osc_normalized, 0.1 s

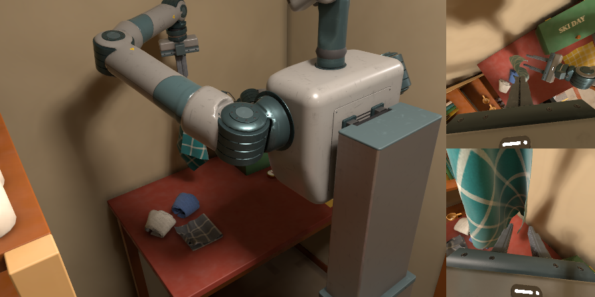R 699 -10 240, 58 54 -62, 68 -73 0, 42. L 681 49 483, 6 -5 -100, -38 -92 2, 1. Base. Camera -520 660 980, 73 -46 -50, -56 -82 -7

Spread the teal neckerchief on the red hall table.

[0.000, 0.000, 0.000, 0.000, 0.000, 0.000, 0.34, 0.000, 0.000, 0.000, 0.000, 0.000, 0.000, 1.00, 0.000, 0.000, 0.000]
